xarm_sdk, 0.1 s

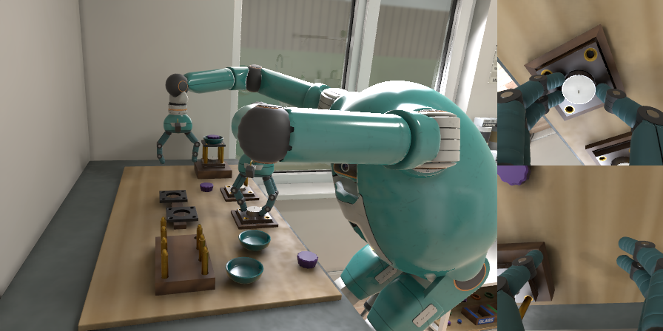R 582 -316 90, -1 0 -100, 99 10 -1, 86, tips 0 -52 146, 12 51 147, -12 51 147. L 376 -5 47, 0 1 -100, 92 -40 -1, 34, tips 0 26 146, 12 -25 147, -12 -25 146. Base. Camera 527 839 407, -15 -95 -28, -99 14 5
right.set_servo_cartesian([581.6, -316.4, 90.5, -179.4, 0.1, 95.7])
right.set_gripper_position(582)
right.move_thumb(0.0, -52.3, 145.7)
right.move_index(11.5, 51.1, 146.9)
right.move_middle(-11.5, 51.2, 146.8)
left.set_servo_cartesian([376.3, -4.7, 46.9, -179.6, -0.3, 66.7])
left.set_gripper_position(232)
left.move_thumb(0.0, 26.1, 145.5)
left.move_index(11.5, -25.3, 146.7)
left.move_middle(-11.5, -25.4, 146.3)
base.move(0.0, 0.0, 0.0)

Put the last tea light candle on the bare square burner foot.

right.set_gripper_position(585)
right.move_thumb(0.0, -52.5, 145.7)
right.move_index(11.5, 51.4, 146.8)
right.move_middle(-11.5, 51.4, 146.8)
left.set_servo_cartesian([376.8, -3.9, 48.9, -179.6, -0.3, 66.3])
left.set_gripper_position(293)
left.move_thumb(0.0, 32.1, 145.5)
left.move_index(11.5, -31.3, 146.7)
left.move_middle(-11.5, -30.4, 146.2)
base.move(-0.1, -0.1, 0.0)
